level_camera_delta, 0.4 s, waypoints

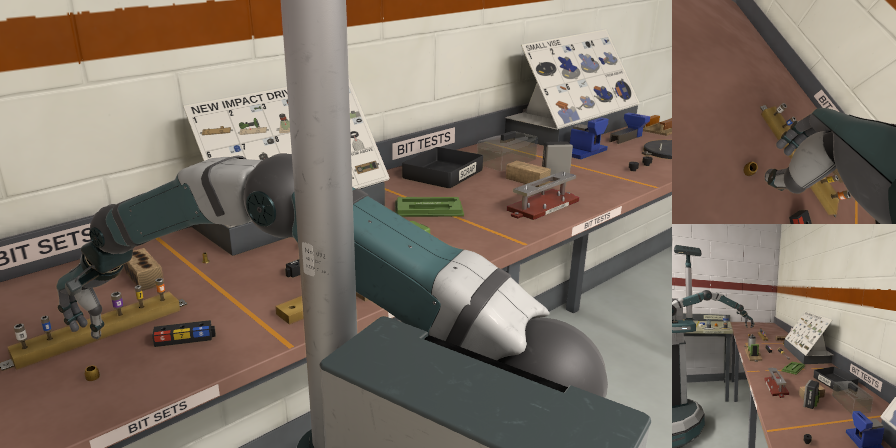R -454 584 948, -2 100 1, -83 -2 56, 34, tips 15 22 124, 21 72 126, 4 71 125. Base. Camera 690, -2 40 92, 100 4 0

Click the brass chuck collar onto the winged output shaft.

R490560498500499500501t500500500i500499499m500501501 B500500500
